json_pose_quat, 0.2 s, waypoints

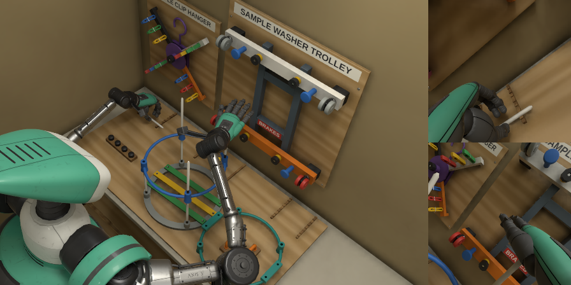R 619 -42 1129, 44 15 -88, 83 29 47, 29, tips 55 104 75, 27 143 97, 4 153 102, -17 145 98, -40 122 85. L 652 373 873, 16 -1 -99, -99 1 -16, 16, tips 15 -31 124, 23 -62 125, 6 -62 125, -10 -40 66, -21 -39 60. Base. Camera -187 -659 2204, 51 43 -75, 69 -73 6
{"right": {"position": [0.619, -0.042, 1.129], "rotation": [0.140, 0.562, 0.791, 0.197], "gripper": 0.029, "thumb": [0.055, 0.104, 0.075], "index": [0.027, 0.143, 0.097], "middle": [0.004, 0.153, 0.102], "ring": [-0.017, 0.145, 0.098], "little": [-0.040, 0.122, 0.085]}, "left": {"position": [0.652, 0.373, 0.873], "rotation": [0.053, -0.703, 0.707, -0.058], "gripper": 0.016, "thumb": [0.015, -0.031, 0.124], "index": [0.023, -0.062, 0.125], "middle": [0.006, -0.062, 0.125], "ring": [-0.010, -0.040, 0.066], "little": [-0.021, -0.039, 0.060]}, "base": [0.000, 0.000, 0.000]}

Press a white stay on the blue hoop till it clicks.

{"right": {"position": [0.618, -0.043, 1.113], "middle": [0.004, 0.153, 0.103], "ring": [-0.017, 0.145, 0.097], "little": [-0.040, 0.123, 0.085]}, "left": {"position": [0.653, 0.373, 0.873], "rotation": [0.056, -0.702, 0.707, -0.059], "gripper": 0.017, "thumb": [0.015, -0.031, 0.125], "index": [0.023, -0.063, 0.125], "middle": [0.006, -0.062, 0.126], "little": [-0.021, -0.040, 0.060]}}
